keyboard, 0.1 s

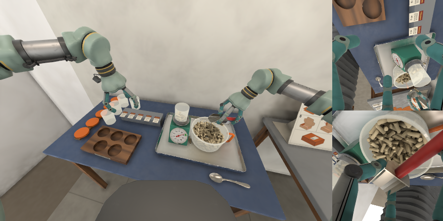R 293 403 431, -42 90 6, 26 19 -95, 88, tips 0 -11 147, 67 41 145, -54 41 145. L -184 299 403, 15 98 10, -13 -9 99, 96, tips 0 56 147, 48 -28 147, -49 -28 147. Base. Head 0 40. Camera 1368, 0 65 76, 100 0 0

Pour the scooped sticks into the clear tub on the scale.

R> x15
